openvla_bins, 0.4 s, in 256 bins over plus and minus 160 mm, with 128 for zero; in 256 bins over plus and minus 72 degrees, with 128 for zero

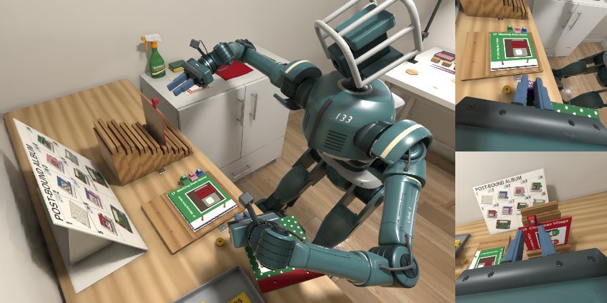R -173 -202 950, -76 62 -21, -60 -55 58, 28. L 37 169 750, -24 -6 97, 96 -18 23, 14. Base. Camera 749, 2 -74 -67

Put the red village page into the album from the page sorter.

104 146 123 128 128 129 65 128 128 128 128 128 128 0 128 128 128
